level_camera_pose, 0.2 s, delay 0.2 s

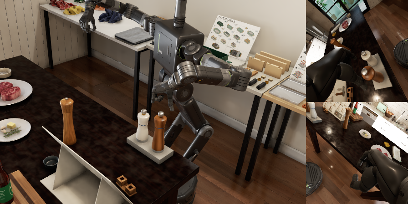R -333 754 2018, 23 97 -11, -41 0 -91, 15, tips 17 26 107, 18 68 107, 6 44 74, -10 40 66, -21 39 60. L 89 774 1254, 0 100 1, 84 1 -55, 58, tips 15 4 124, 15 -93 126, 6 -43 74, -10 -40 66, -21 -39 59. Base. Camera 1056, 3 52 85, 100 -7 0
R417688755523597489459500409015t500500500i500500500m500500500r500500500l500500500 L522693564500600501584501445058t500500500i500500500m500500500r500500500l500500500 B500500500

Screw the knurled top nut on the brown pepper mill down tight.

L524694563498599510596505472038t500486500i500515500l500501499
